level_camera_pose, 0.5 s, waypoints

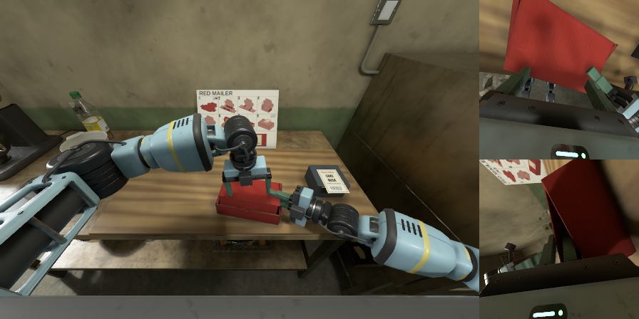R 107 450 319, -83 17 53, 1 95 -30, 14. L 29 409 308, 14 99 -1, 99 -14 0, 107. Base. Head 0 42. Camera 1428, 0 67 74, 100 0 0
R527613330417517553501595470014 L507602327514599499599486500107 B500500500 E500500

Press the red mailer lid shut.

R529612328416517552501595470016 L504606331499600499600501493108
